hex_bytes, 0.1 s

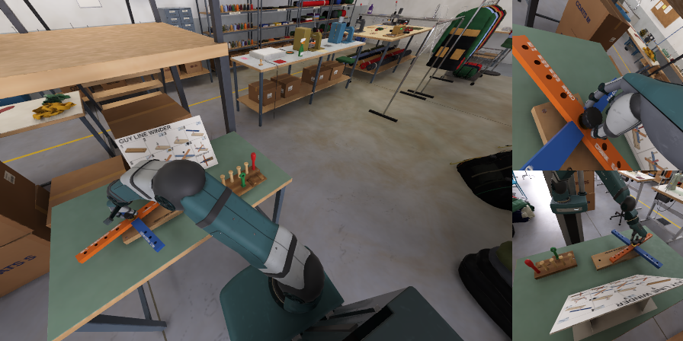R -537 648 358, 0 100 0, -92 0 39, 10, tips -1 28 125, 32 61 124, 7 45 69. Base. Head -25 47. Camera 753, 0 73 69, 100 0 0

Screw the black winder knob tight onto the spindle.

800800800800800800FFF8227E880E800800800800800800800800800800800
